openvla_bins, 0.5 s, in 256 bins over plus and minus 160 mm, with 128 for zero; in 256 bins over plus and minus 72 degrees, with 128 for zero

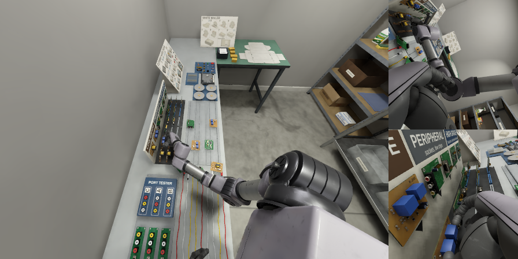R -203 75 868, -74 29 61, 13 -83 55, 24, tips 16 20 108, 23 74 109, 5 45 63, -12 43 56, -28 40 51. L 51 448 390, 92 -39 -1, 28 69 -67, 96, tips 15 12 123, 26 -105 124, 5 -106 125, -16 -106 122, -40 -102 103. Base. Head -57 57. Camera 805, 0 -54 -84

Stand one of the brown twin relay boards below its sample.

128 128 128 128 128 128 83 128 118 130 129 137 130 128 128 128 128 128 128 128 128 128 128 128 128 128 128 128 255 128 128 128 128 128 128 128 128 128 128 128 128 128 128 128 128 128 128 128 128
